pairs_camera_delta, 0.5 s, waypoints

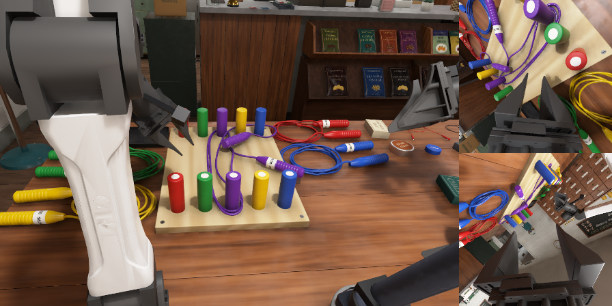R 339 -53 580, -94 19 28, -29 -4 -95, 75. L -91 -14 581, 39 59 70, -72 68 -17, 28. Camera 416, 4 -84 -54

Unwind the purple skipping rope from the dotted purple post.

L: position x=+64 y=+19 z=+12 rotation rx=-0.2 ry=+4.9 rz=+32.6
